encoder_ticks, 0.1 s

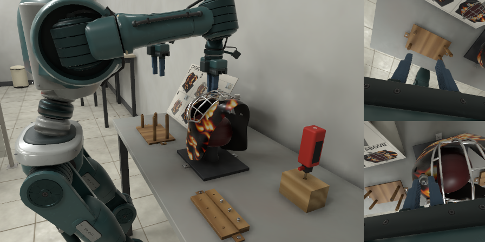R joints 101 5 -103 77 102 -81 63, 480 33 242, 2 0 -100, 12 -99 1, 17. L joints 115 75 -109 128 -82 90 -111, 345 300 271, 1 0 -100, 30 -95 0, 46. Torso joints 403. Base. Camera 66 -847 489, 30 89 -35, 95 -32 2
3194,2108,879,2926,3211,1126,2767,17,3355,2901,811,3502,1115,3073,789,46,403,0,0,2048

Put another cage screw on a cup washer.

3209,2115,892,2932,3220,1109,2766,17,3355,2901,811,3502,1114,3073,789,46,403,0,0,2048
